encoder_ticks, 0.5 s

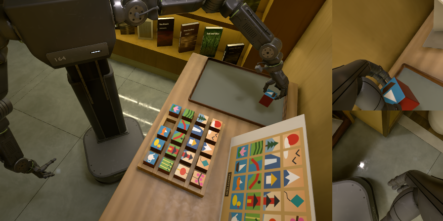R joints 5 33 -58 30 106 -33 13, 179 -331 550, -40 68 -61, 43 -45 -78, 81, tips 13 -10 103, 18 89 104, 3 90 105, -11 90 102, -24 88 86. L joints 0 95 -32 66 112 -26 -6, 403 709 984, 0 1 -100, -89 -45 0, 39, tips 13 -13 104, 20 -65 105, 6 -65 105, -8 -34 52, -18 -33 47. Torso joints 813. Base. Camera 732 49 1608, -53 26 -81, 38 92 4
2104,2422,1394,2393,3252,1673,2191,81,13,-10,103,18,89,104,3,90,105,-11,90,102,-24,88,86,2052,3125,1683,2796,3328,1747,1978,39,13,-13,104,20,-65,105,6,-65,105,-8,-34,52,-18,-33,47,813,0,0,2048

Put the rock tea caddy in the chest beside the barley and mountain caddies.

2104,2423,1393,2393,3251,1674,2192,81,13,-10,103,18,89,104,3,90,105,-11,90,102,-24,88,86,2347,3217,1362,3010,3717,1651,1294,24,14,-32,101,19,-54,103,5,-54,102,-8,-34,50,-18,-33,44,813,0,0,2048
